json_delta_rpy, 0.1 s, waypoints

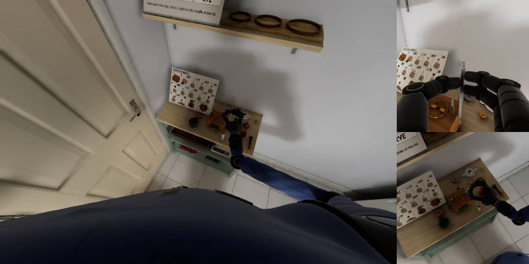R 742 -146 228, 100 7 -4, 7 -100 -1, 3, tips 0 -15 158, 15 10 160, -15 10 160. Base. Camera 122 2 930, 51 7 -86, 13 -99 0

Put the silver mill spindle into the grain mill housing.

{"arm": {"position": {"x": 34.9, "y": 77.6, "z": 6.5}, "rotation": {"roll": 0.2, "pitch": -2.0, "yaw": 7.3}, "grip": 0.00, "thumb": {"thumb_x": 0.0, "thumb_y": 4.5, "thumb_z": -2.4}, "index": {"index_x": 0.0, "index_y": -3.5, "index_z": -1.8}, "middle": {"middle_x": 0.0, "middle_y": -3.9, "middle_z": -2.0}}, "base": {"forward": -0.1, "left": -0.1, "turn_left": 0.0}}
